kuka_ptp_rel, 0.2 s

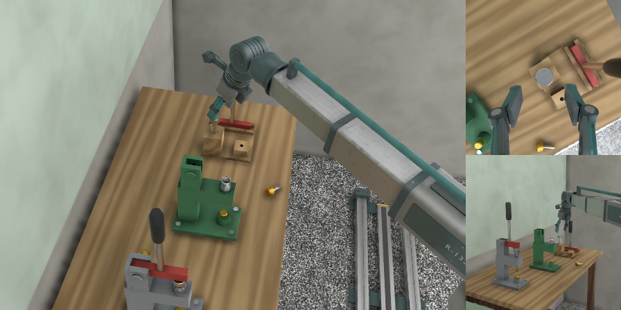R joints 42 92 160 160 4 -74 -12, 693 -558 178, 28 -16 -95, -51 -86 0, 54. Torso joints 637. Camera 570 428 1127, 5 -66 -75, -99 -15 6

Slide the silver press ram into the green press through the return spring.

PTP_REL {A1 0.01, A2 -0.07, A3 0.2, A4 0.3, A5 0.01, A6 0.06, A7 -0.01}
